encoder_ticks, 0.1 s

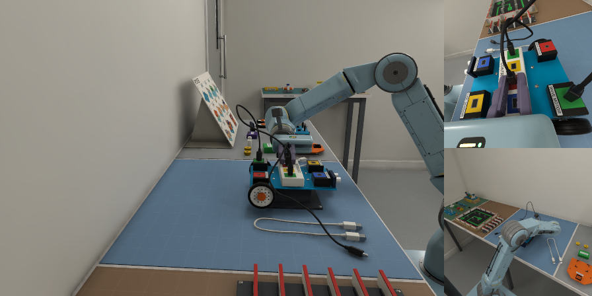R joints 31 26 14 98 23 111 18, 528 1 98, 1 95 -33, 100 -1 1, 16. Torso joints 246. Base. Camera 610 837 376, 9 -95 -29, -100 -9 -1
2403,2341,2204,3163,2314,3311,2253,16,246,0,0,2048

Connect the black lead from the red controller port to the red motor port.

2416,2340,2206,3151,2298,3332,2250,16,246,0,0,2048
